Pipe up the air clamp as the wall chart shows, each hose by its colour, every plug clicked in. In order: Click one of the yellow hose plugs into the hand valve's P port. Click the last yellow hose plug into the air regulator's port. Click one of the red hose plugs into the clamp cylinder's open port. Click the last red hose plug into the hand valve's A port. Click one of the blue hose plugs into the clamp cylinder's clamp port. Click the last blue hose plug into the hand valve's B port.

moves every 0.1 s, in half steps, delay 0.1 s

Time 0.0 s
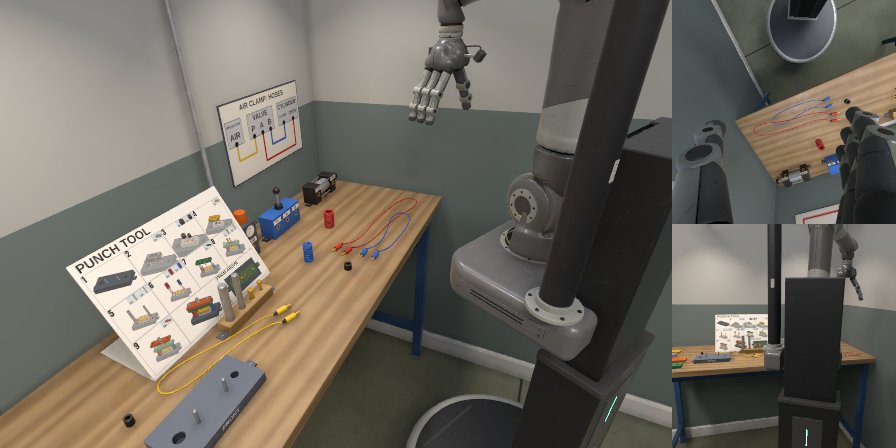C530 R573566518500600500418500442152t500408676i530590678m500590678r470590678e602492424

hold
Ri500503499r500503499
Ri500513494r500513494
Ri500520490r500520490
Ri500528483r500528483
Ri500522485r500522485
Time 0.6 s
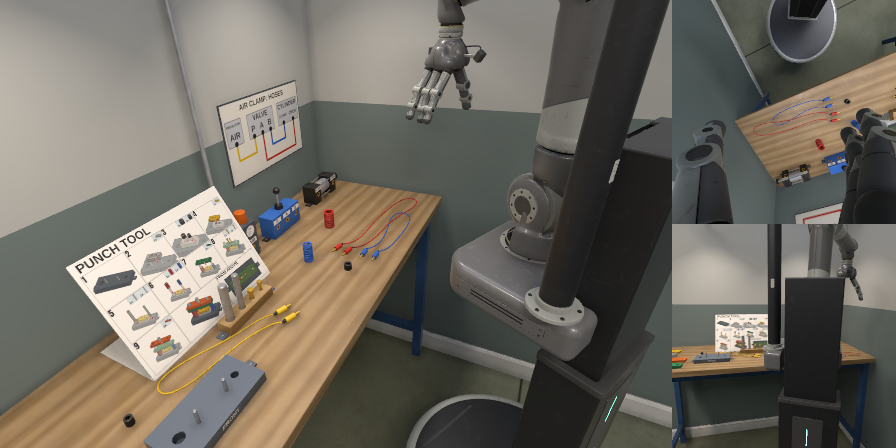C530 R573566518500600500418500442152t500408676i530606671m500590678r470606671e602492424

Ri500512491r500512491
Ri500506495r500506495
Ri500503497r500503497
Rt500501500m500499500
R508512501500508500500t500509500m500491500
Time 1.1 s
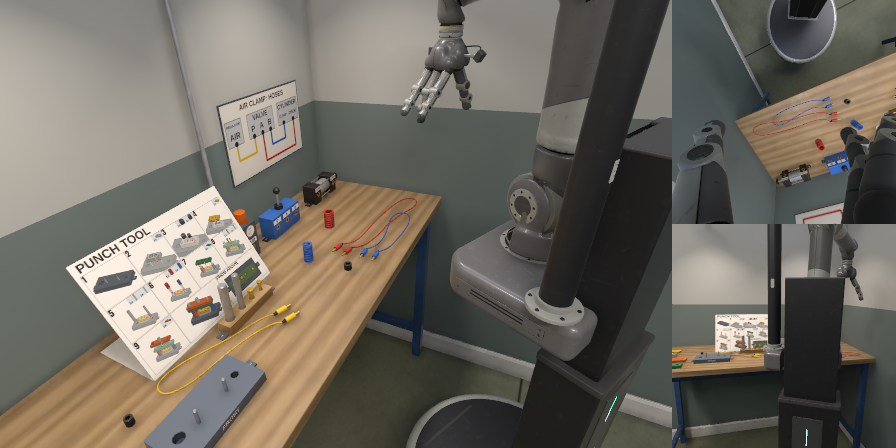C530 R573566518500600500418500442152t500407676i530623659m500590678r470623659e602492424

R522530501502518500500t500512500m500488500
R540554502502532500500t500511499m500489499
R554574505504544501500t500509499m500490499
R564588506504552501500t500508500m500489500
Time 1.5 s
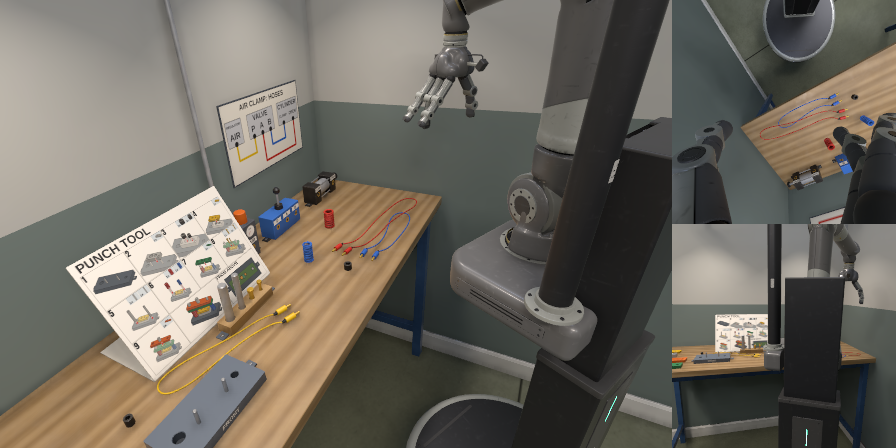C530 R578573519500600501411500454137t500418676i530621660m500578678r470621660e602492423

R568592505504556499500t500507500m500488500
R568594505506556499500t500507500m500488500
R568596505506556499500t500507500m500488500
R570596505506558499500t500507500m500488500
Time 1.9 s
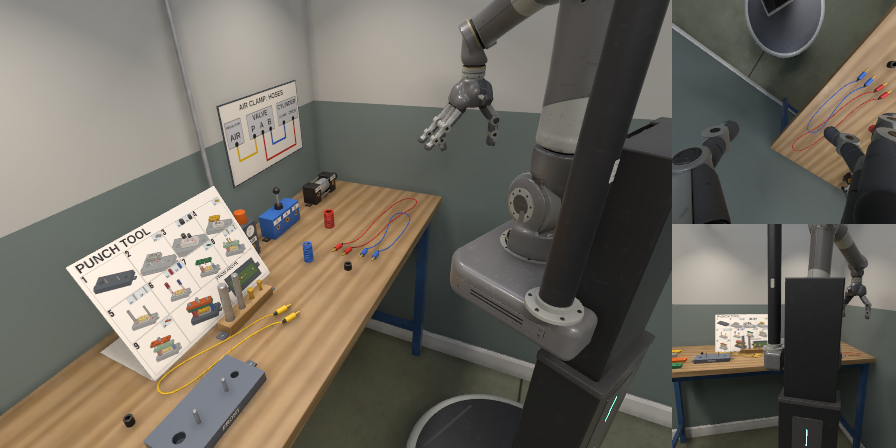C530 R592593520501600503400501495114t500427676i530621660m500564678r470621660e603492425

R570596507506558501500t500508499m500488500
R568594505506554501500t500509500m500488498
R562586504504550499500t500509500m500488493
R550570504504542499500t500510500m500488487
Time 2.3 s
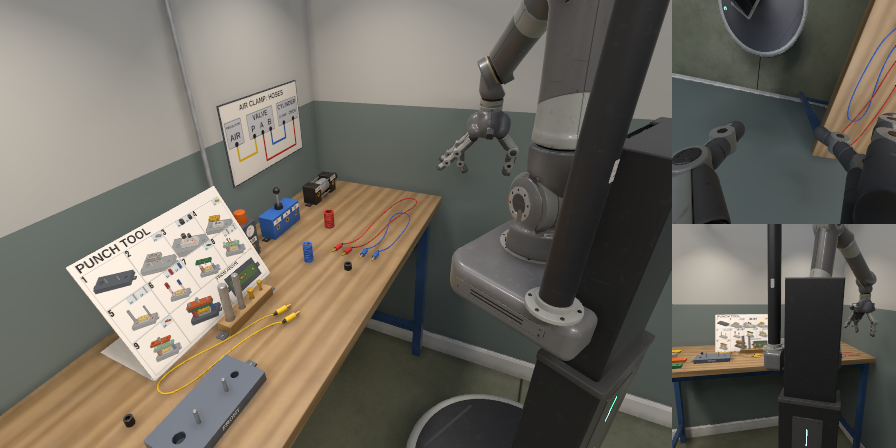C530 R608615521503600506407500538091t500435676i530621660m500550678r470621660e602493434

R536550504504530499500t500510500m500488485
R522528501502518498500t500510500m500489489
R508510501t500509498m500490495
R502502500t500511490m500491498
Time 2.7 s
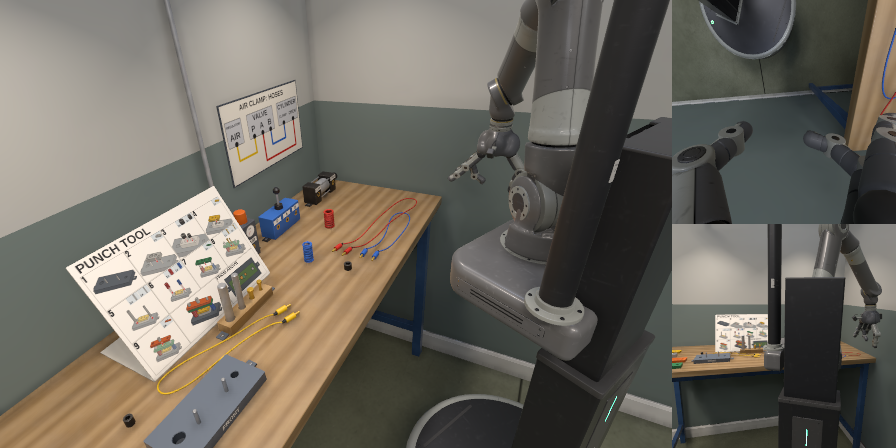C530 R616626522505600506420500560064t500446676i530621660m500533662r470621660e602495442

Rt500512486m500494499
Rt500512484m500496499
Rt500511489m500498500
Rt500509494
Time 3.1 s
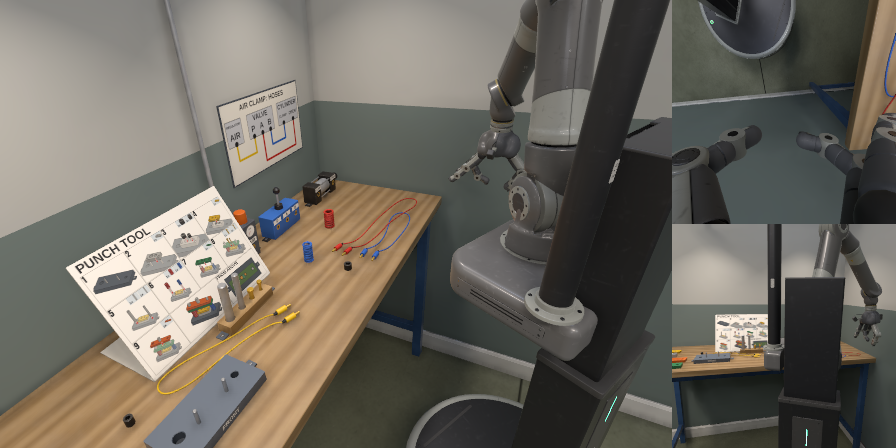C530 R616627522505600507420500560041t500461663i530621660m500525660r470621660e602495442

R500494500t500507499
R500484500t500505501e500484498
R500472500t500505501e502470502
R500462500t500504500i500503497m500497499r500503497e500460500
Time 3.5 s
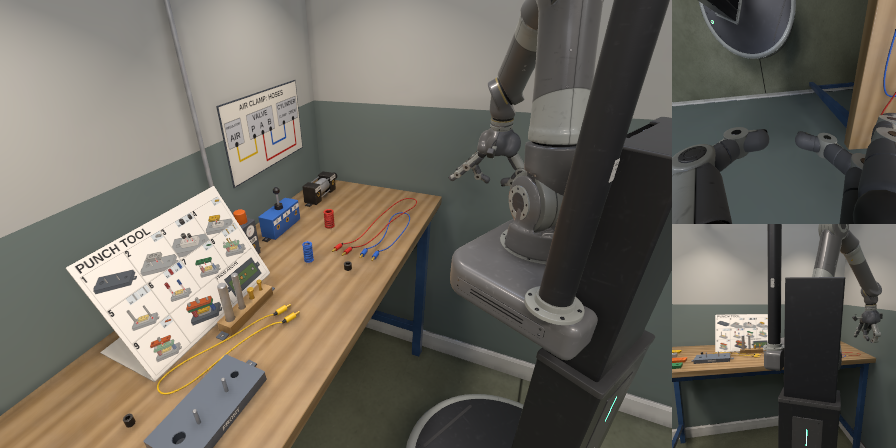C530 R616625522505600507420500560030t500470657i530621660m500524660r470621660e602493442

R500454500t500501500i500504497m500499500r500504497e501458494
R498450500t500501499i500503497m500496498r500503497e501458492
R500456500t500501500i500504496m500501500r500504496e501460496
R500460500i500502498r500502498e500462500
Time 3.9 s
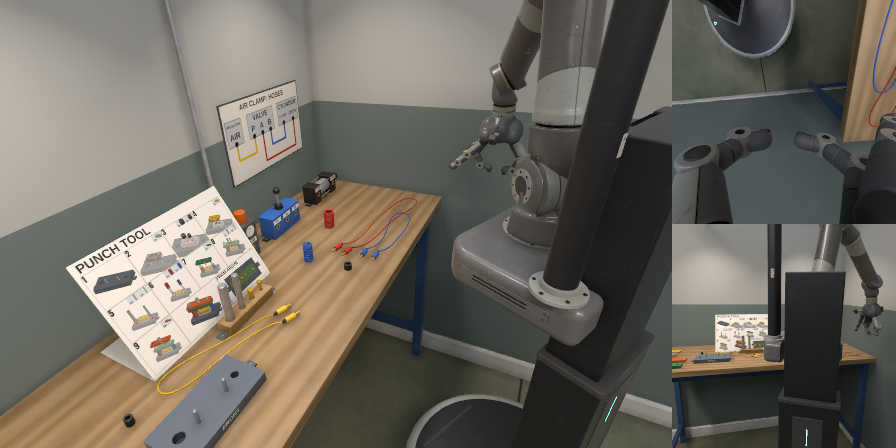C530 R616615522505600507420500560026t500473658i530623659m500522659r470623659e602484441

R500464500m500502501e500462502
R500462500e500460502
R500460500e500460502
R500460500e500460500
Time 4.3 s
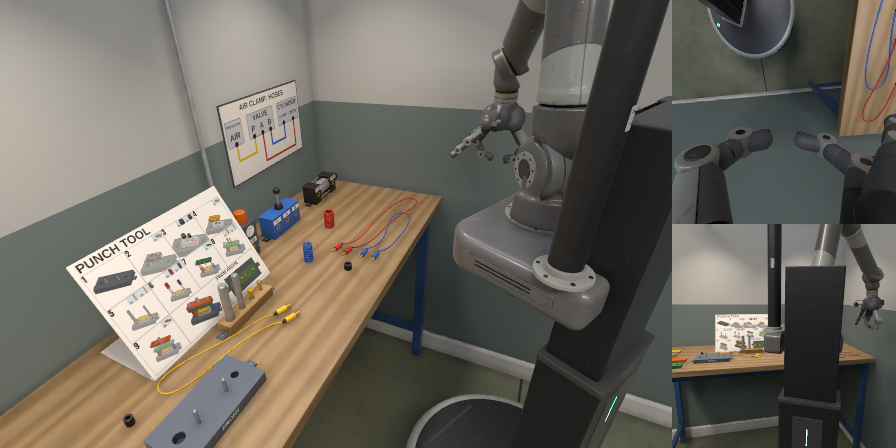C530 R616606522505600507420500560026t500474658i530625657m500523660r470625657e602476441

R500462500e500460500
R500460500e500460500
R500460500e500460500
R500462500e500460500
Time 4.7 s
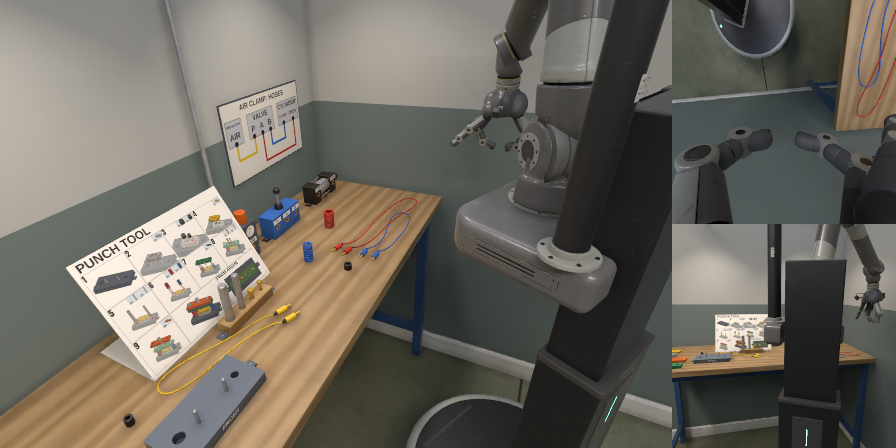C530 R616597522505600507420500560026t500474658i530625657m500523660r470625657e602467441

R500464500e500460502
R500464500e499460504
R500472500e499462508
R500486500e499476506
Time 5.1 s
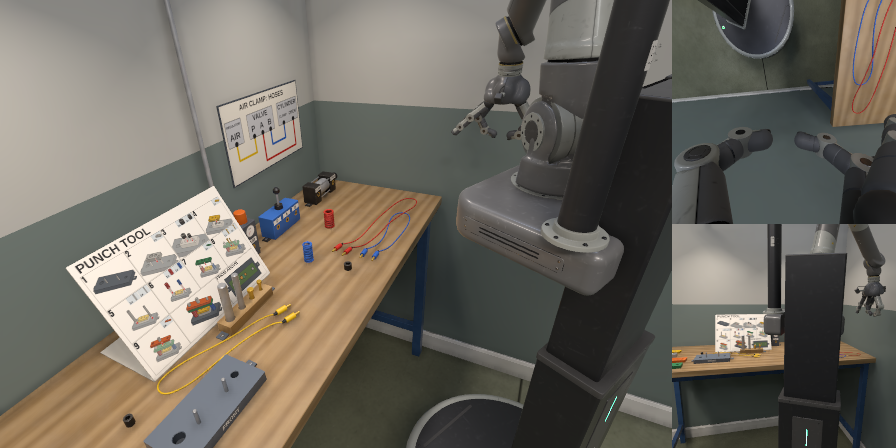C530 R616589522505600507420500560026t500474658i530625657m500523660r470625657e602458441

Re500492502
R500498500
hold
hold
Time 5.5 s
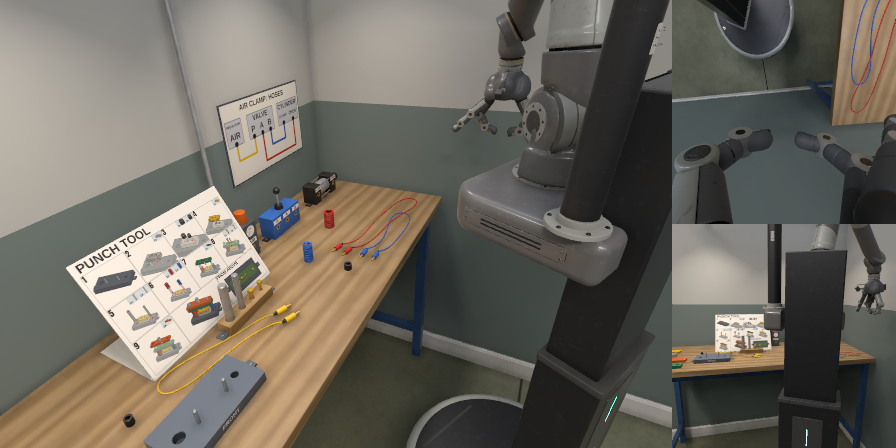C530 R616587522505600507420500560026t500474658i530625657m500523660r470625657e602455442

hold
B501500502
B505500509
B510500519
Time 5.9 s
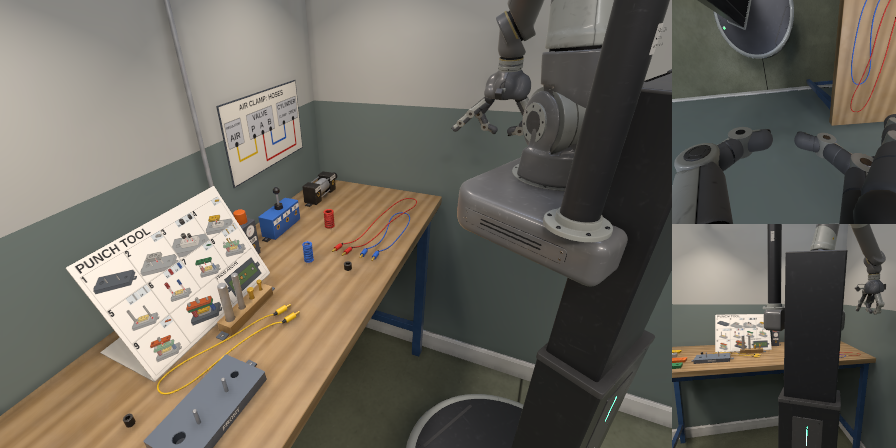C530 R616587522505600507420500560026t500474658i530625657m500523660r470625657e602455442

B516500530
B521501540
R496500501 B526501549
B531502556
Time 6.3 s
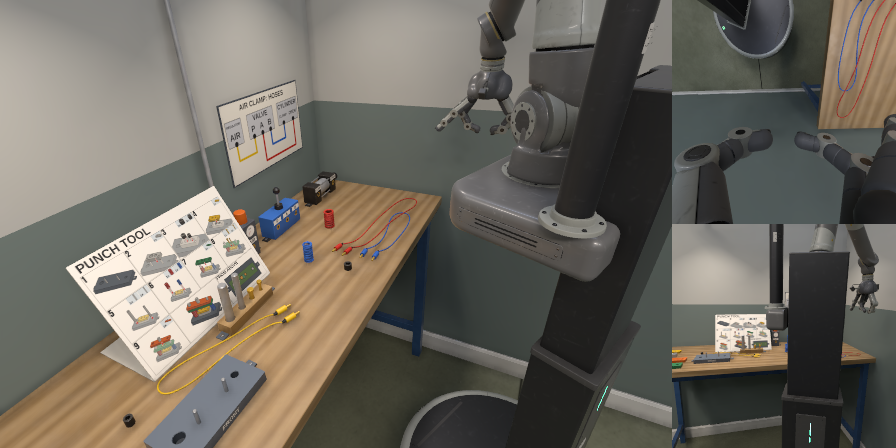C530 R602587527504600507415500552026t500474658i530625657m500523660r470625657e595455447

B534502563
B537502568
B539503572
B541503576
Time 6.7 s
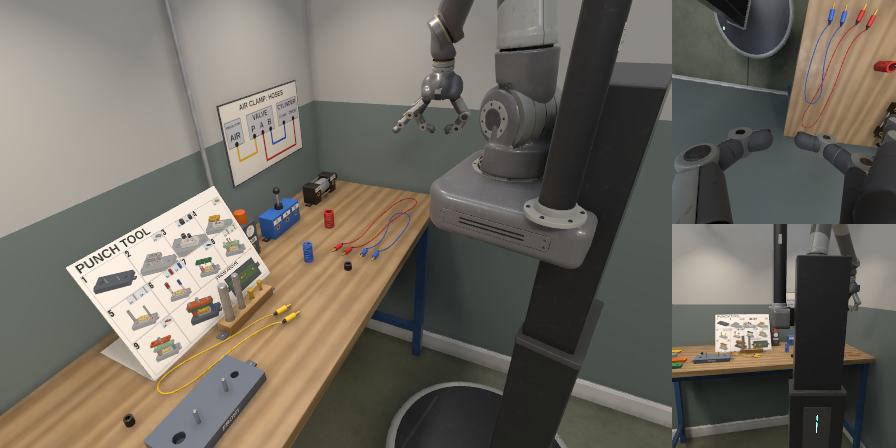C530 R570587535503600508406500535026t500474658i530625657m500523660r470625657e579455454

B541503576
B541503576
B540503575
B539503571
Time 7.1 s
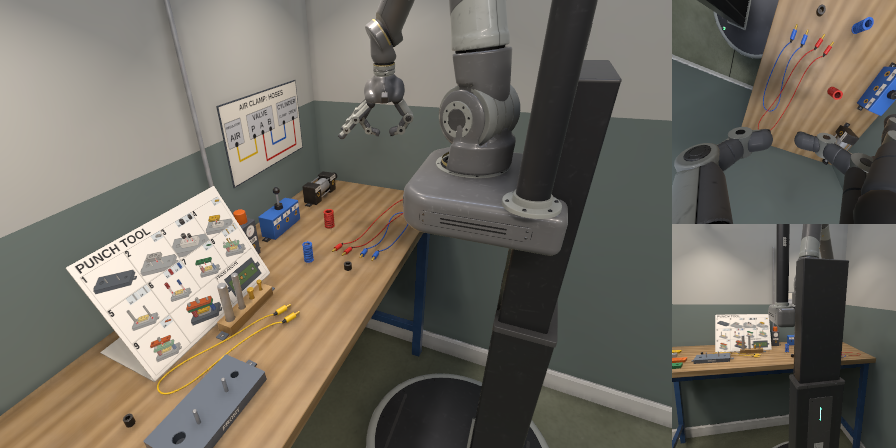C530 R529587535501600508401500512026t500474658i530625657m500523660r470625657e556455459

B537503567
B533502561
B529502553
B525502546
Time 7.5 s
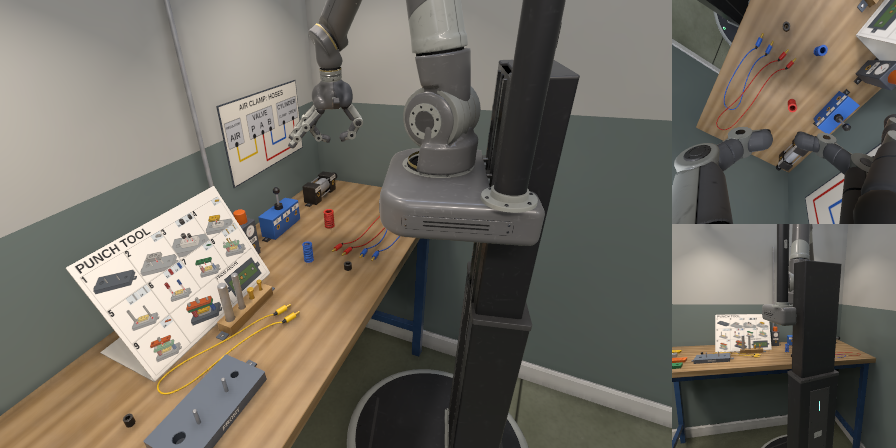C530 R493587527500600508400501490026t500474658i530625657m500523660r470625657e536455459

B521501537
R502500500 B515501527
B509501518
R506498501
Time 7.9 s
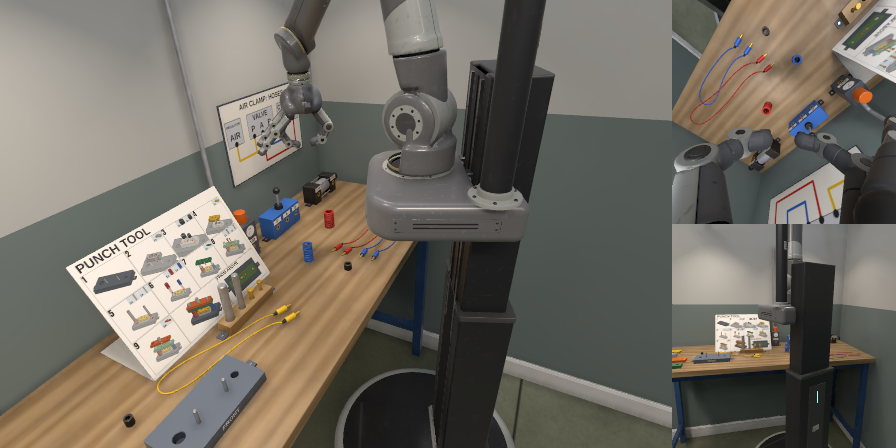C530 R473587520499600508402501479026t500474658i530625657m500523660r470625657e525455457

hold
hold
hold
hold
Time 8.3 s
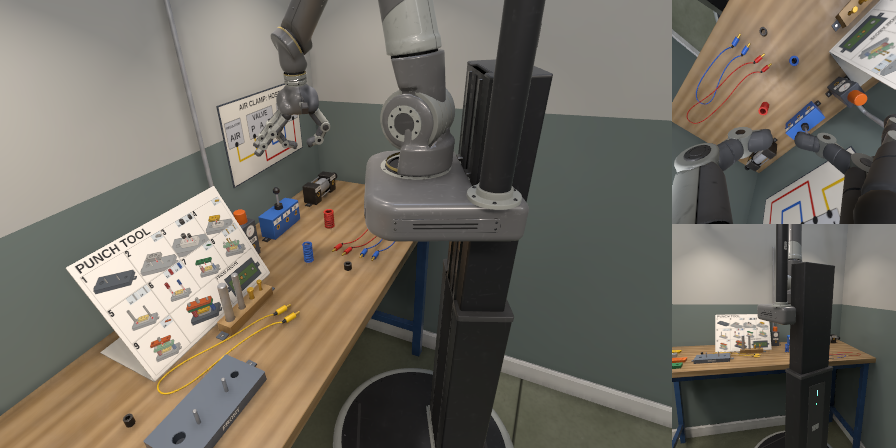C530 R473587519498600508403500478026t500474658i530625657m500523660r470625657e524455456

R489518494499508506500 B500500500
R478538486500516512500
R465560478499524516500
R456574473499530520500
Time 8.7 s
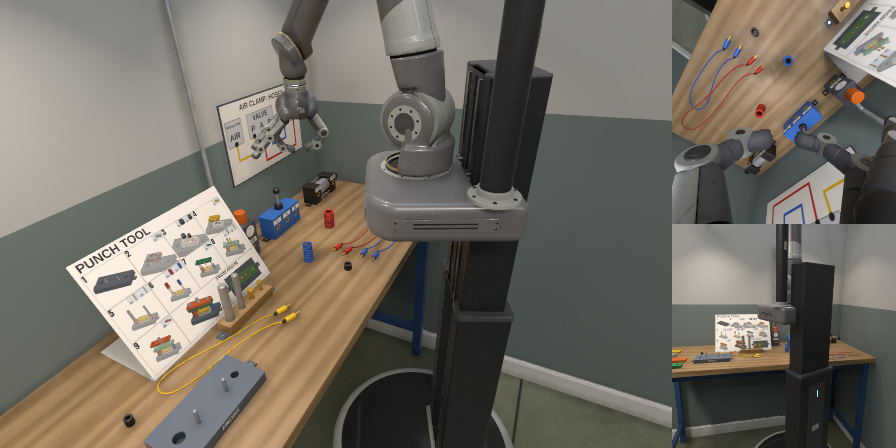C530 R470591518495599508401496484026t500474658i530625657m500523660r470625657e522455457

R450582468500534524500
R450582468500534526500
R458572473500530524500
R465562478499526520500
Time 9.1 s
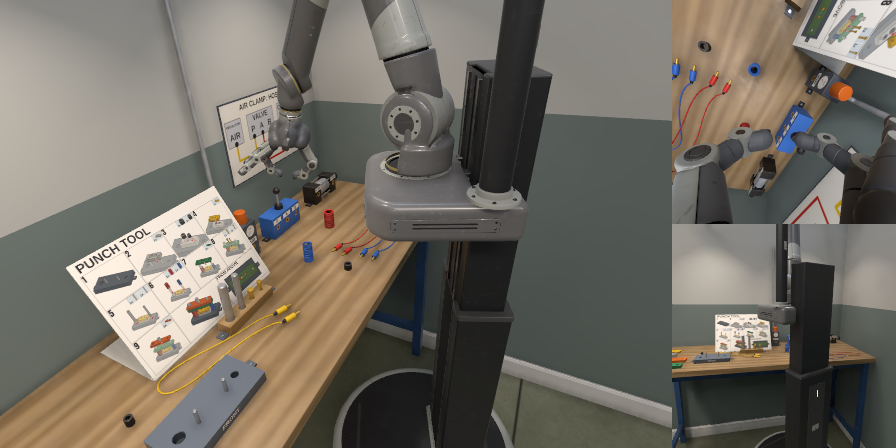C530 R459608511481598511402480509026t500474658i530625657m500523660r470625657e512459464

R469558479499524518500
R467558479499524518500
R463560476499524520500e492548600
R461560476501524520500e481558592
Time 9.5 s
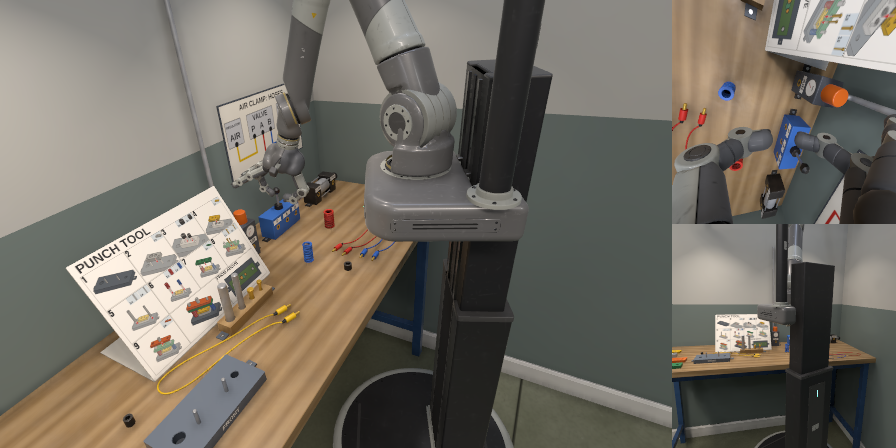C530 R451622506471594515410467528026t500474658i530625657m500523660r470625657e507466480

R464558474501520520500e472564585
R472556475501514518500e471568578
R479552476504508515500e473572571
R485548477506504513500e474570561
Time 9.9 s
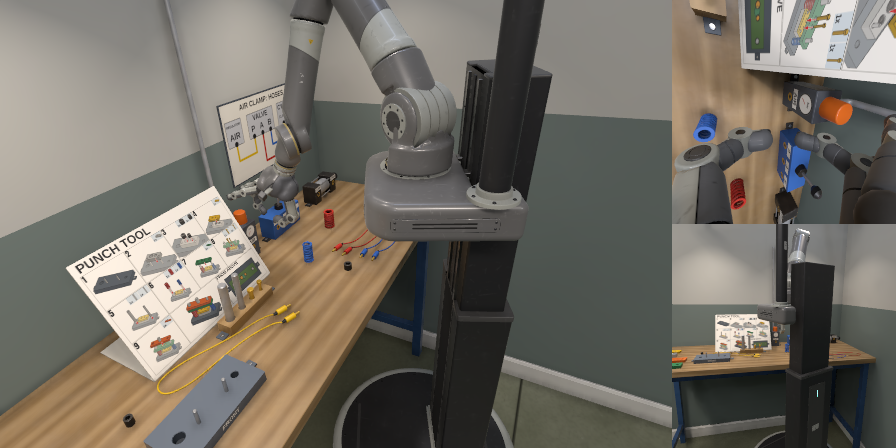C530 R444635501461590521420456541026t500474658i530625657m500523660r470625657e500479497

R489542480506500513500e476566551
R492532485504498511500e482552538
R497516491e491528519
Re499508506
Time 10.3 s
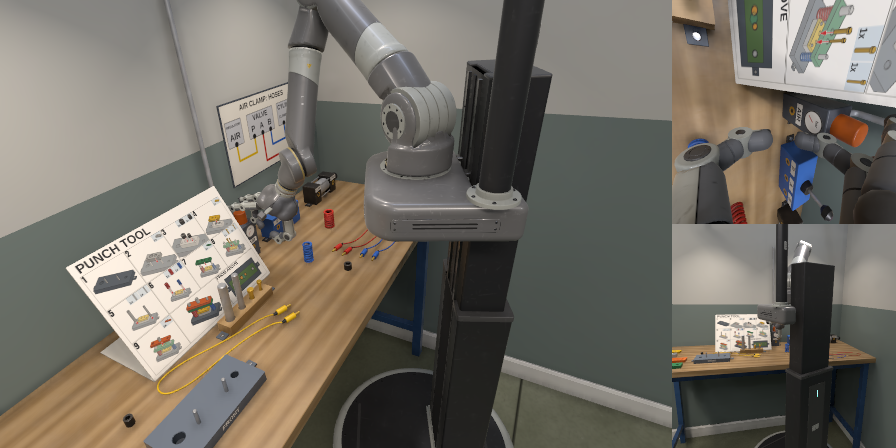C530 R441644497454585525425447540026t500474658i530625657m500523660r470625657e495493508

hold
hold
R493500491
R489500480
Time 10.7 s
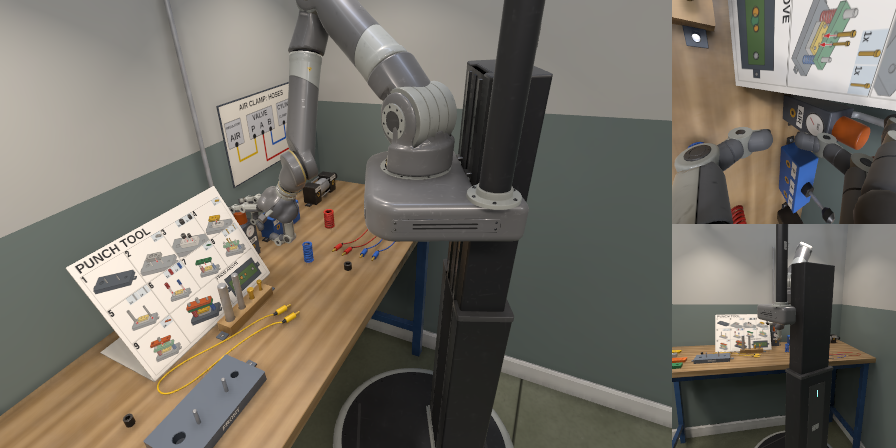C530 R441645497453585525425447539026t500474658i530625657m500523660r470625657e495494509

R484500471
R483500467
R482500463
R480500460
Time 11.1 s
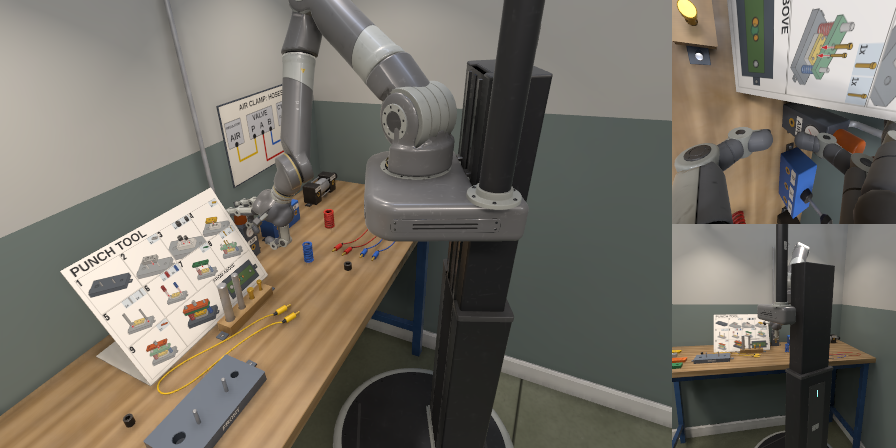C530 R438645491453585525425447540026t500474658i530625657m500523660r470625657e490495506

R480500458e469504477
R480500458e471506477
R480500460e472504475
R480500460e472504475
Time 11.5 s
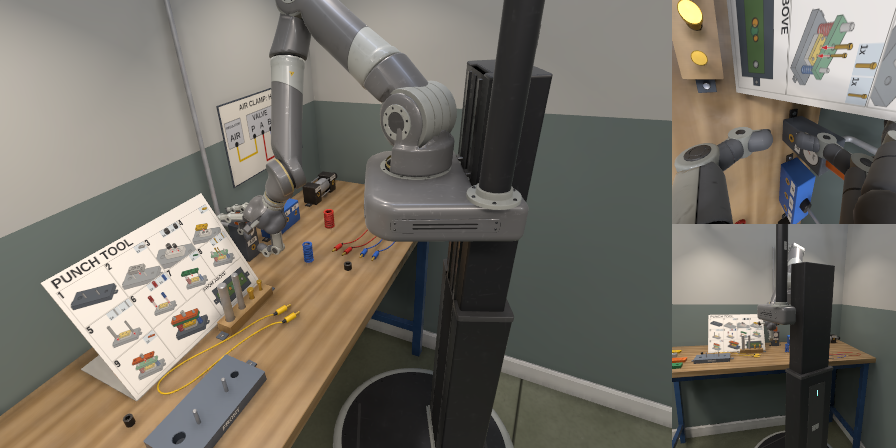C530 R434645482453585525425447540026t500474658i530625657m500523660r470625657e483496501

R480500462e474504476
R483500467e477502478
R491500480i500499501e486502486
Re495500495
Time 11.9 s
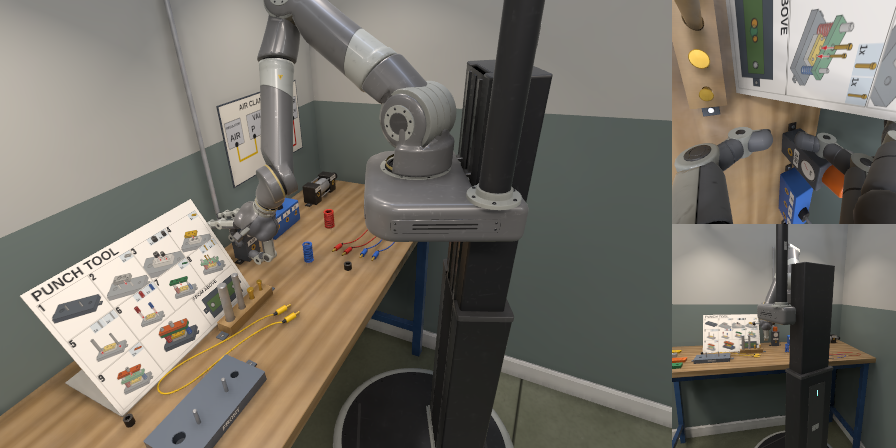C530 R429645474453585525425447540026t500474658i530625657m500523660r470625657e478497495

hold
hold
R518498501498506498500
R537500498497514493500i500501499
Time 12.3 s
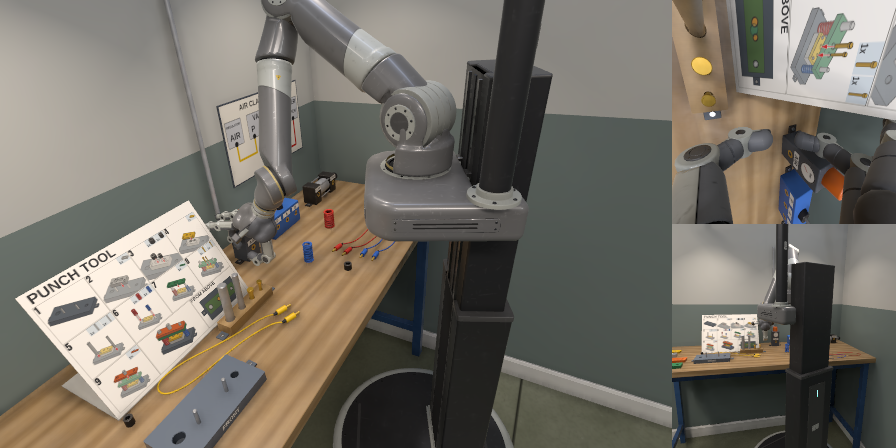C530 R429645473453585525425447540026t500474658i530624657m500523660r470625657e477497495

R545506473492528487500e484492471
R544512442487544482500e467494450
R546516424483554479500e461498441
R552518417481558477500e466502448
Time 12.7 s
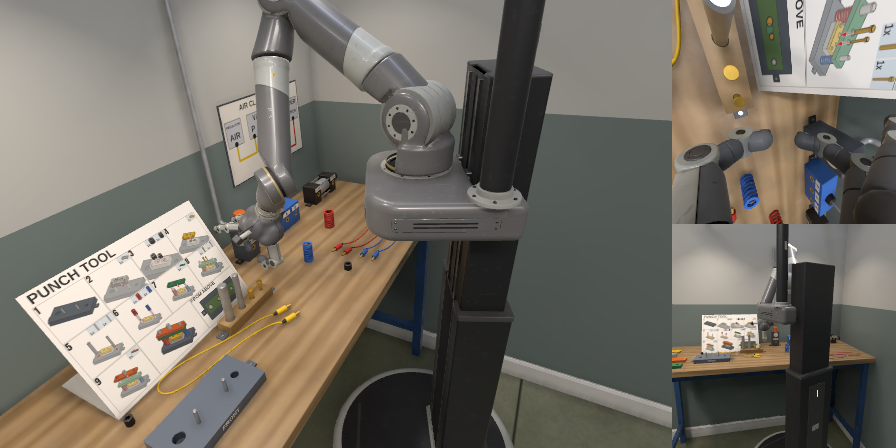C530 R439646468466590527431456558026t500474658i530625657m500523660r470625657e474495489

R554518417477560478500e473508465
R554518417475560480500e480512483
R551516421474558484500e486518498
R549516423474554488500e491522509
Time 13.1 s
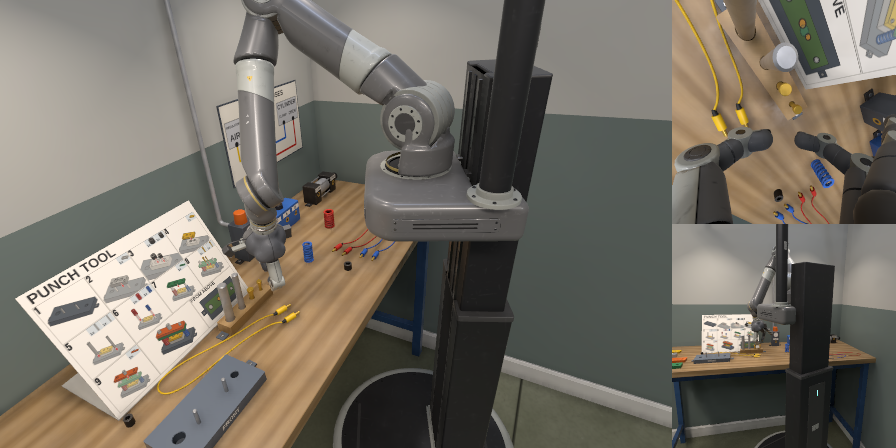C530 R451650450492597521460477589026t500474658i530625656m500523660r470625657e468497481

R546516428473550490500e493524519
R542520438477544492500e491530521
R526530462485528496500
R513536484492512499500
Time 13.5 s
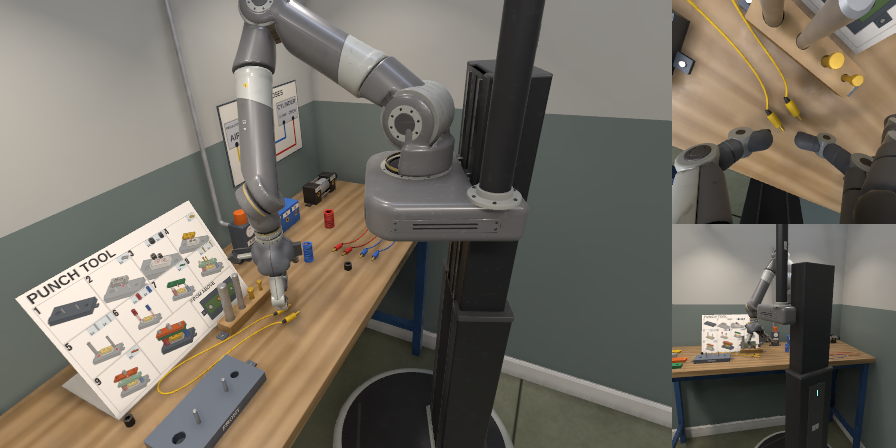C530 R461654434505600504496496600026t500474658i530625656m500523660r470625657e465502483

R503524494
hold
R500500500500500500500
hold
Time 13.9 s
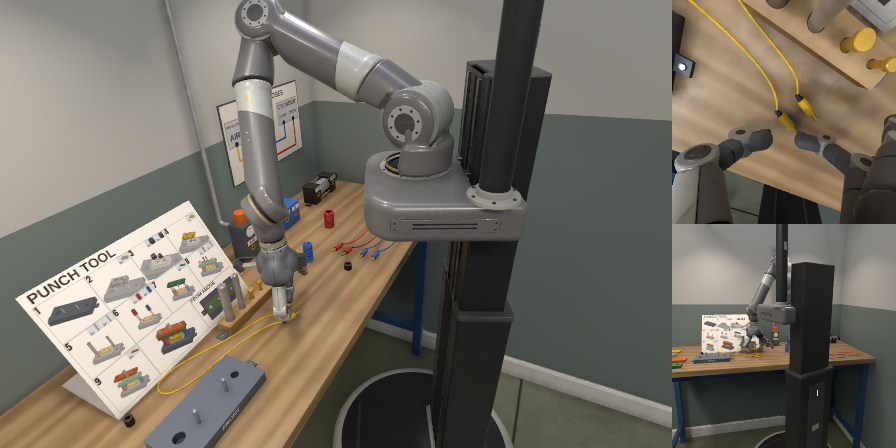C530 R463660431505600500501500600026t500474658i530625656m500523660r470625657e463507484

hold
R498516502
R497532504500498500500
R497538504
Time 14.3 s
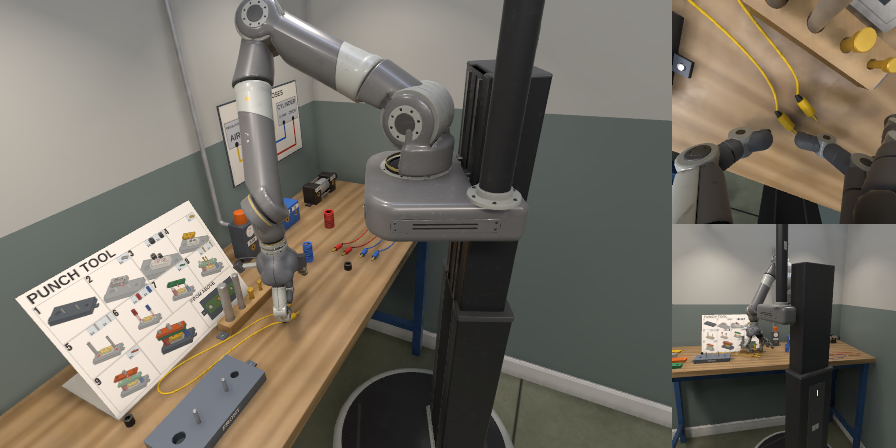C530 R463661432505600500502500600026t500474658i530625656m500523660r470625657e462509484

R498536502e485540506
R500528500
R502520502
R500516500
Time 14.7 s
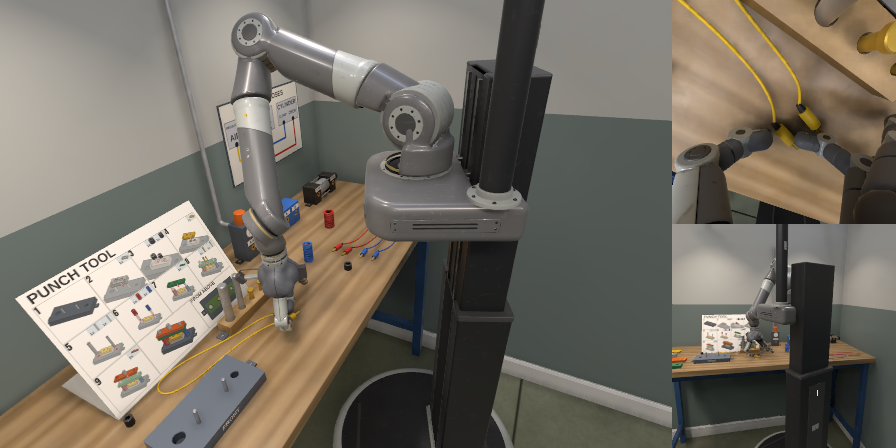C530 R462669432506600500501500600026t500474658i530625656m500523660r470625657e459517485

R500512500
R500506500
hold
Rt500500501
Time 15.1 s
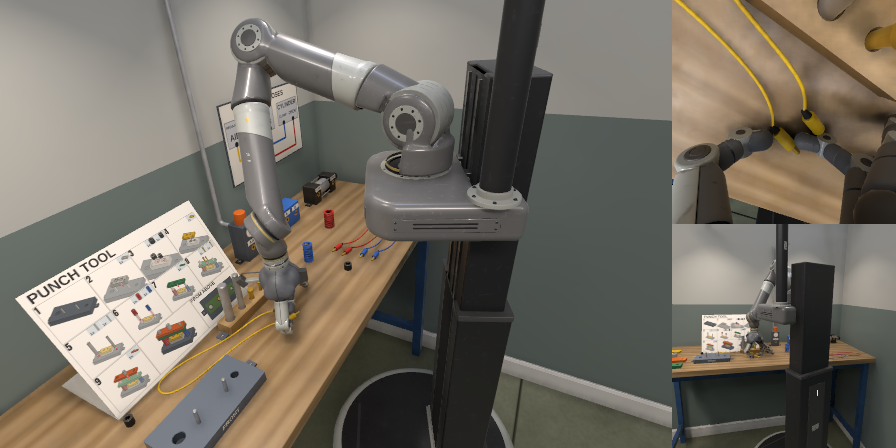C530 R463671432505600500501500600026t500474657i530625656m500523659r470625657e458519485

Rm500501501
Rm500501502
hold
Rt500503501m500497501
R500506500t500504501m500496501
R498508500
Rt500503501m500496501
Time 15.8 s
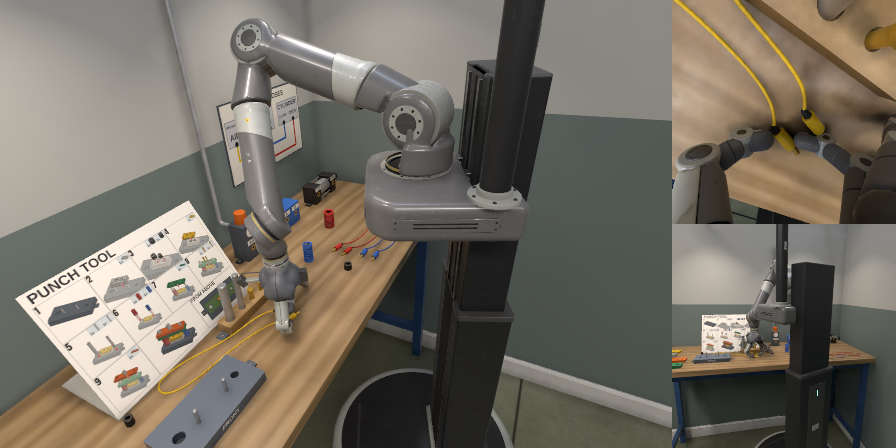C530 R463671432505600500501500600022t500476657i530625656m500522659r470625657e458519485

Rt500503501m500496501
Rt500498501m500501501
Rt500506497i500496503m500489495r500496503
Rt500513492i500493506m500478486r500493506
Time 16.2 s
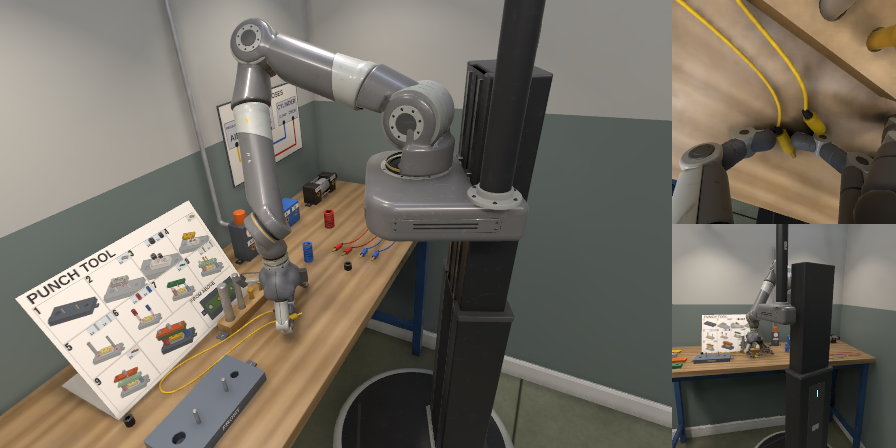C530 R463671432505600500501500600017t500478657i530625656m500519659r470625657e458519485

Rt500519489i500493506m500470480r500493506
Ri500492506m500476485r500492506
Rt500519491i500492506m500474484r500492506
Rm500473483r500492506
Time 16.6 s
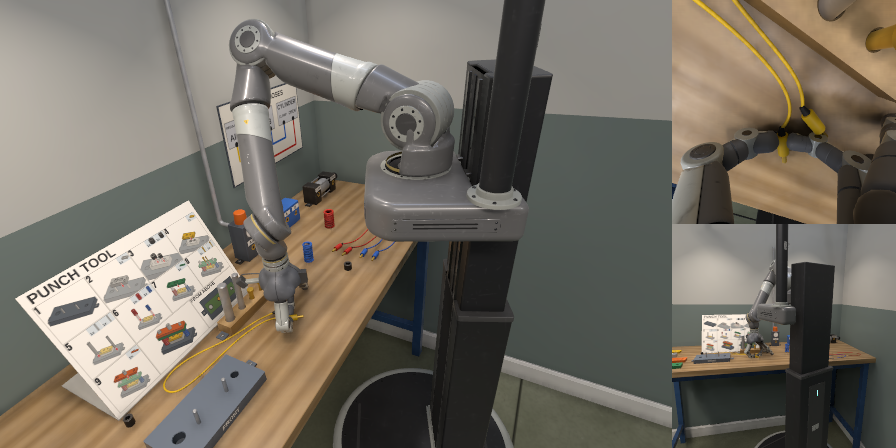C530 R462671432505600501501499600007t500482654i530622659m500513656r470619661e457519484

Rt500519491i500492506m500472482r500492506
Rm500471481r500492506
hold
R500506500t500518490i500492506m500471480r500492505
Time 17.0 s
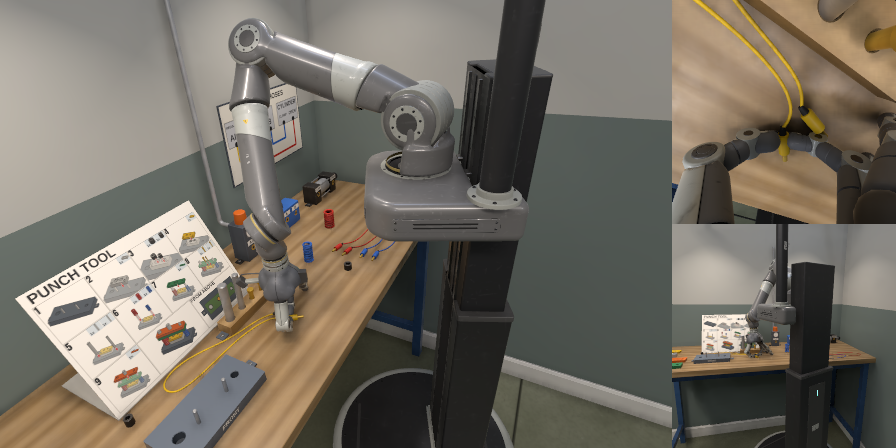C530 R462671432505600502501498600007t500484655i530619661m500513658r470616664e457519484

hold
R500502500
R500488498t500518489i500492506m500471479r500492505
R504476499494504499500r500492505
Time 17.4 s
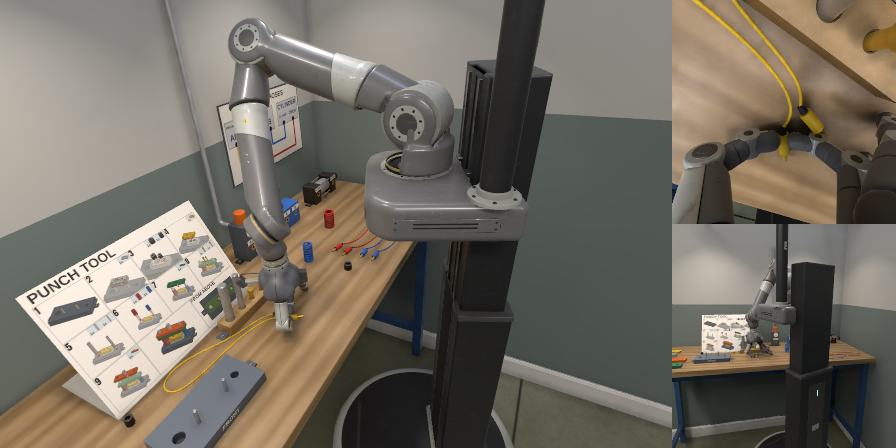C530 R462671432505600503501497600006t500484656i530618662m500513658r470614665e457518483

R510480500496516501500i500492505r500492505e517486523
R516488499498528502500i500492505r500492505e513498522
R518496499498536500500i500492505r500492504e509504520
R518500499498536500500i500492505r500491504e507508517
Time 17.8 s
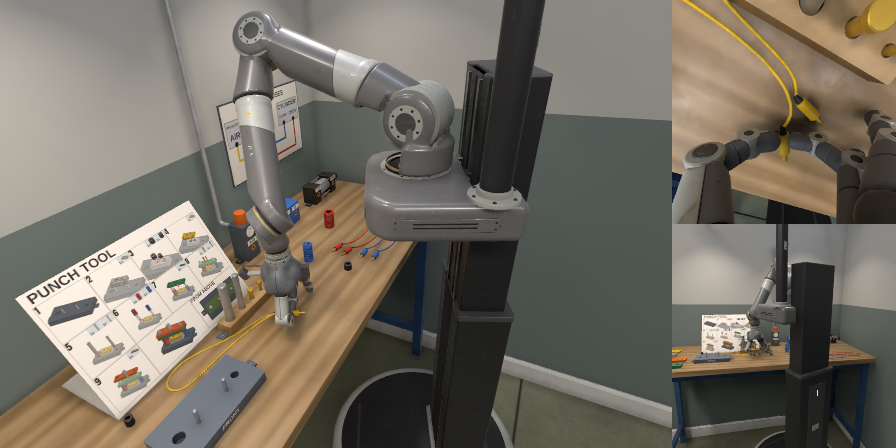C530 R464667432505600500512499599006t500484656i530608669m500513658r470604672e460515486

R516504499498528500500i500492504e504512515
R510510500500518500500i500492504r500496502e498518510
R506518499500508500500
R505522497
